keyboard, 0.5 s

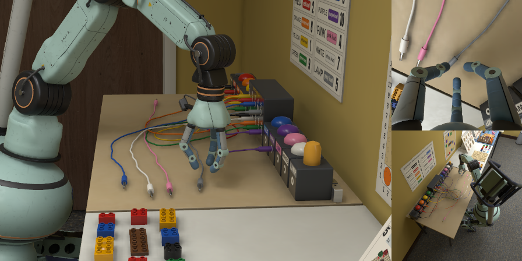R 30 499 1375, -4 100 0, 98 4 17, 32, tips 0 -24 147, 21 12 147, -21 12 147. Base. Camera 1292, 0 29 96, 100 -1 0

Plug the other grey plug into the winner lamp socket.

> a7 f34 s1 e6 x1
